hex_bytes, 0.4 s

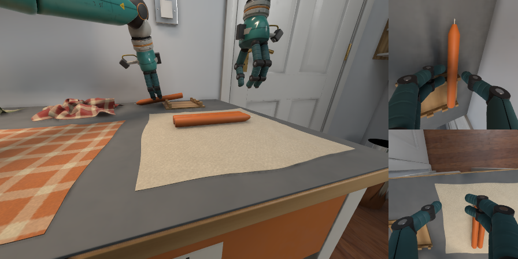R 152 7 421, -1 100 0, 26 1 -97, 40, tips 0 -29 145, 12 28 146, -12 28 146. L -144 49 541, 6 92 40, -24 -37 90, 28, tips 0 23 146, 12 -22 147, -12 -22 147. Base. Head -12 20. Camera 275, 0 34 94, 100 0 0

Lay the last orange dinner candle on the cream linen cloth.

800800800800800800AF280080080080080080080080080080E7F78DB800800800C80800800800800800800800800800800800800800800
